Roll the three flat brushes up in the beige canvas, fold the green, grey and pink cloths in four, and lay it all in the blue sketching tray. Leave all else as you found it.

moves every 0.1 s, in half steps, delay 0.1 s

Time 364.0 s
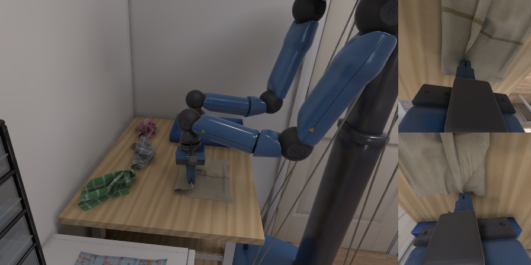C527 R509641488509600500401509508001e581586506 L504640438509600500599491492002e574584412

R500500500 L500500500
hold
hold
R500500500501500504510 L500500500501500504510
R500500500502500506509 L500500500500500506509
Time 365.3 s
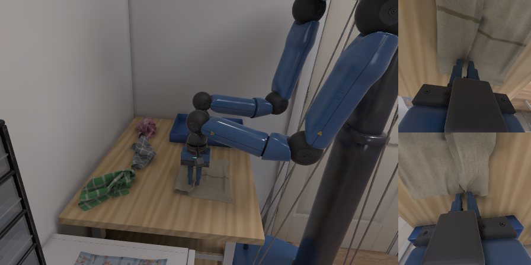C527 R511642489501600501400500508015e588587508 L506641438500600501600500492016e581586410

R516490498 L516490498
R512478499 L512478499
R508472500 L508472498
R506474498 L506474498
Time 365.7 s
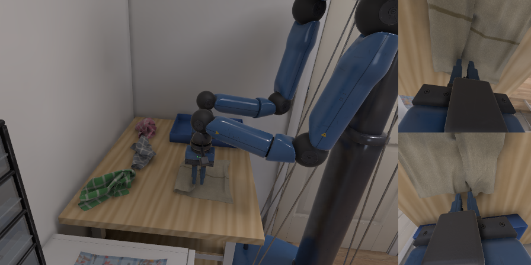C527 R514640488500600501400500508015e591587508 L509639437500600501600500492016e584586409

R504484499 L504484499
R500494500
hold
hold
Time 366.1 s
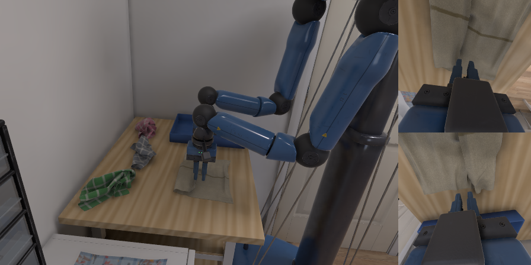C527 R515636488500600501400500508015e591587508 L510636437500600501600500492016e584586409

R515500486 L515498496
R531500469500500500503 L535500493500498500503
R545500457 L551500491
R551500449498498501500 L559500489
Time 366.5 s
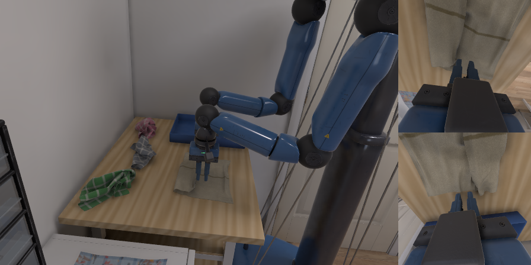C527 R518637485501600501400501508015e593588509 L514636437500600501600500493016e588587408

R553500451 L561502488500498500500
R550500456 L557504489500498500504
R545504466 L549504491
R537508476 L542508495
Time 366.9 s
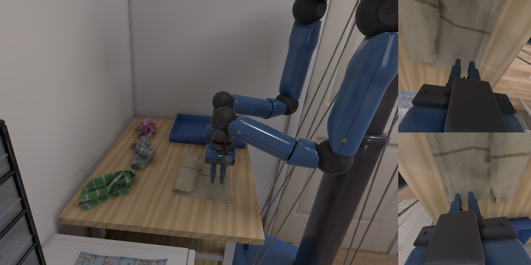C527 R529636474500600500400500507018e599588510 L527636434500600501600500494020e600588403

R530518488 L531520498
R522528496500498500500 L520530499
R510530499 L510530499
R502522499 L502522501
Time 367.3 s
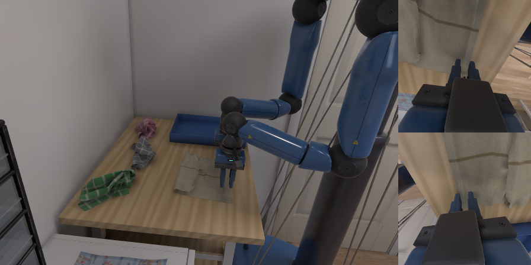C527 R536640471500600501400500506018e604588513 L534640433500600501600500494020e606588400

R500514500 L500514500
R500510500 L500508500
hold
hold
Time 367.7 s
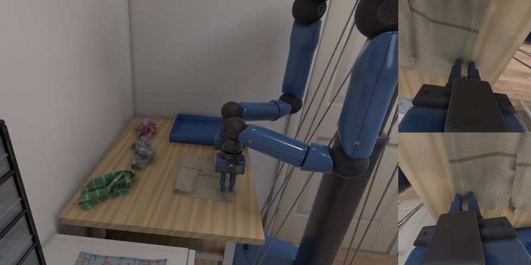C527 R536644471500600500400500506018e604588513 L534644433500600501600500494020e607588400

L500500500
hold
L500500500
R500502500 L500502500
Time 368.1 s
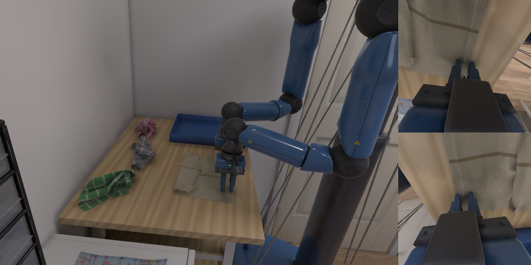C527 R536644471500600500400500506018e604588513 L534644433500600501600500494020e607588400

R500504500
R500504500 L500502500
R500504500 L500504500
L500504500
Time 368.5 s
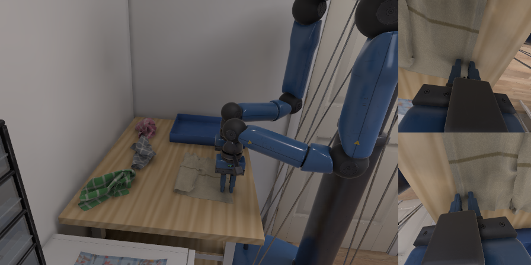C527 R536645471500600500400500506018e604588513 L534645433500600501600500494020e607588400

R500506500500500500497 L500502500500500500497
R498504501 L498502501500500500495
R496504501500500500493 L496504501500500500490
hold
R496504501500500500493 L496504499
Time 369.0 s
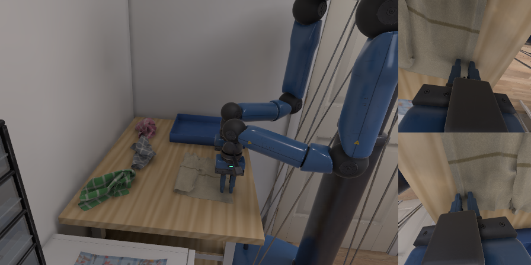C527 R536645471500600500400500506012e604588513 L534645434500600501600500494020e607588400

R494504502 L494502500
R494504502500500500497 L494502500500500500492
R494504502 L494504500
R496504501500500500504 L494504502500500500497
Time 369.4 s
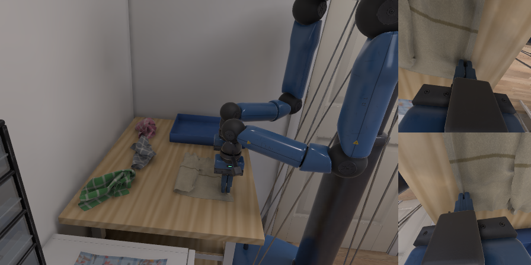C527 R535645471500600500400500506002e603588513 L533645434500600501600500494007e606588400

R496504501
R494504502500500500495 L496502499
R496506501
L496504501
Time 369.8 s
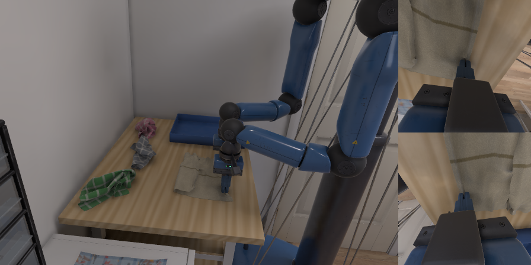C527 R534645471500600500400500506002e603588512 L533645434500600501600500494002e605588401

L498504501
hold
hold
L500502500
hold
R500508500
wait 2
L498504501
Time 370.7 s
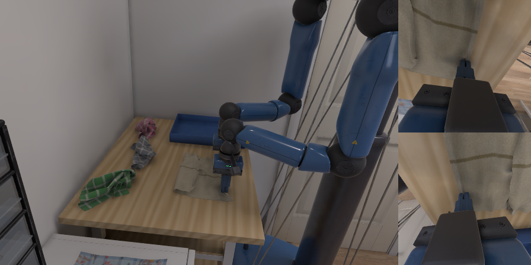C527 R534645471500600500400500506002e603588512 L532645434500600501600500494002e605588401

R500506500
hold
L500502500
R500508500
hold
hold
R500506500
hold
hold
R501508502
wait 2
L498504501
R500506500
hold
R500508500 L499502498
hold
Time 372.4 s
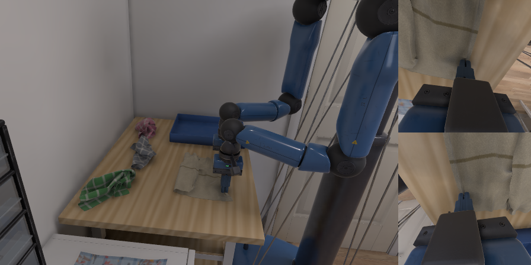C527 R534645471500600500400500506002e603588512 L532645434500600501600500494002e605588401

L498502501
hold
R501506502
L500504500
hold
R500508500
hold
hold
R500506500
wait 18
R496492501500504500500 L496490499500502500500
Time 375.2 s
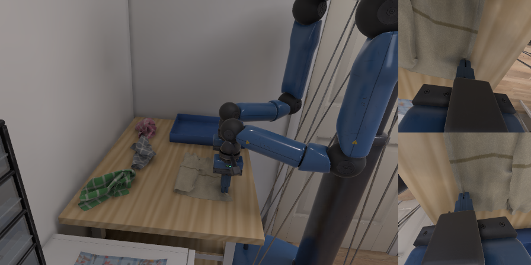C527 R534645471500600500400500506002e603588512 L532645434500600501600500494002e605588401

R494478502500506500500 L494474500500506500500
R490466503500506500500 L490462501500506500500
R488460503500506500500 L488458503498506499500
R486460502 L486460504
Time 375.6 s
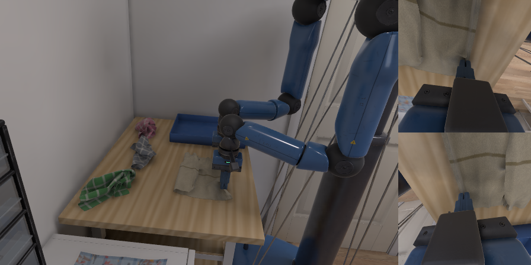C527 R533641471500600500400500509002e602588512 L531640434500600501600500491002e604588401

R484462502 L482462503500500500500
R480462503 L478464502
R476464504 L472464503
R472466505 L470466506
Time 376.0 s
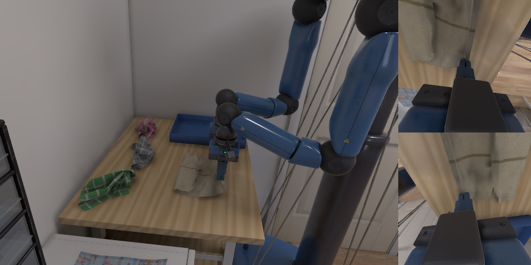C527 R529632472500600500401500511002e598588510 L527631434500600500599500489002e599588403

R470468506 L469468506
R470472506502502499500 L466474505
R470478506 L466478505
R468482504500500500500 L466482505
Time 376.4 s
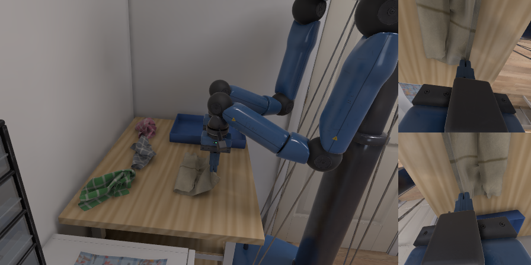C527 R523625473500600500401500511002e592587507 L520625435500600500599500489002e591587407

R468484504 L466484505
R469488506 L464486505
R465488507 L463488508
R463490508 L460490506
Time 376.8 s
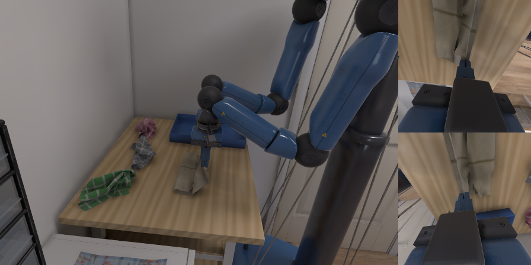C527 R516621474500600500401500511002e586586504 L512621436501600500599499489002e583586409

R464492505 L460490506
R464494505 L460492506
R463496508 L462496506
R463500508 L462502506
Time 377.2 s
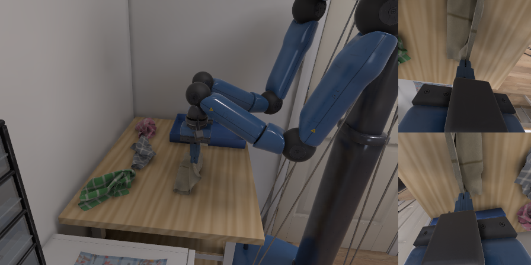C527 R508620475501600500401501511002e579585503 L504619438501600500599499489002e575584412

R462504506 L462506506
R462510506 L460510506
R460514506 L460514506
R463518508 L462518506
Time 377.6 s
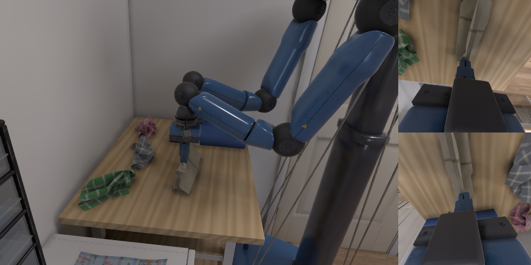C527 R499621477501600500401501511002e572583501 L495620439501600500599499489002e568581414

R463520508 L464520505
R464522505 L464520505
R467522507 L466522505
R469524506 L469524506
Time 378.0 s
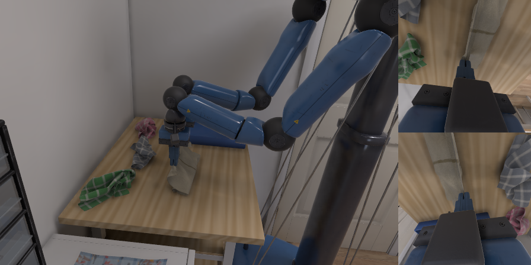C527 R491625478501600500401501511002e566581501 L487625441501600500599499489002e561578416

R470528506 L470526506
R470530506 L470530506
R472532505 L474532505
R476530504 L476530504
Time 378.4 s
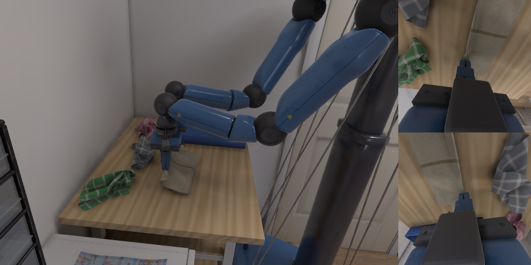C527 R484632479501600500401501511002e561578500 L480631442501600500599499489002e555575417

R481528505 L480530503
R485526504 L484526502
R488526503 L486524502
R490524503 L488524501
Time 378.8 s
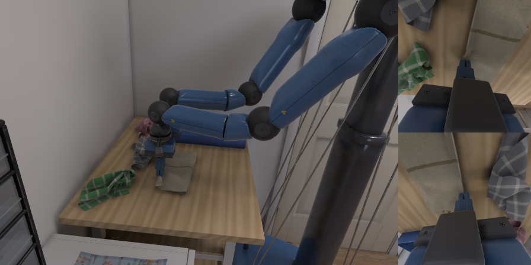C527 R479638480501600500401501511002e557576500 L475638442501600500599499489002e551572419

R490520503 L492522502
R492516502 L494516502
R496510501 L496510501
R498504501 L498504501
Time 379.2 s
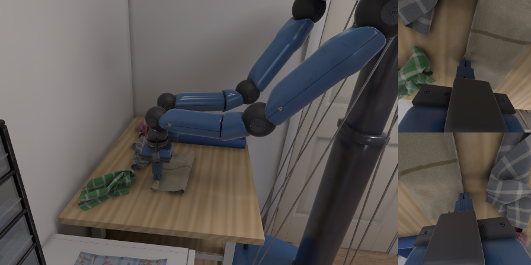C527 R477643481501600500401500511002e554574499 L473643443501600500599499489002e548570419

hold
hold
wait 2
R500500500500500500510 L499500498500500500506
R500500500500500500505 L498500499
